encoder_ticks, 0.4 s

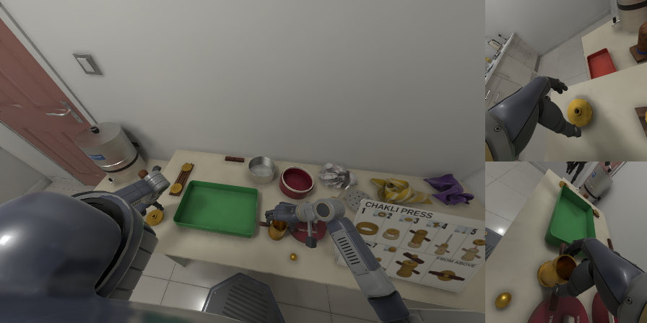R joints 48 28 -83 92 57 -73 -53, 383 -29 95, 0 -1 -100, 5 100 -1, 72, tips 15 3 124, 24 90 125, 6 90 125, -10 40 62, -22 40 55. L joints 99 63 -118 93 31 -92 135, 250 524 78, 0 0 -100, 53 -85 0, 88, tips 15 5 125, 24 -98 126, 6 -99 125, -10 -40 66, -21 -39 59. Torso joints 702. Base. Head 20 49. Camera 106 28 761, 62 23 -75, 35 -94 0
2592,2372,1107,3099,2695,1221,1443,72,15,3,124,24,90,125,6,90,125,-10,40,62,-22,40,55,3169,2767,701,3109,2405,998,3586,88,15,5,125,24,-98,126,6,-99,125,-10,-40,66,-21,-39,59,702,0,0,2048,2279,2602

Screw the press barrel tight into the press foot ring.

2336,2560,1175,2875,2964,1055,1010,70,15,4,124,24,89,125,6,89,125,-10,40,65,-21,39,59,3171,2767,700,3110,2405,999,3586,89,15,5,125,24,-98,126,6,-99,125,-10,-40,66,-21,-39,59,702,0,0,2048,2279,2602
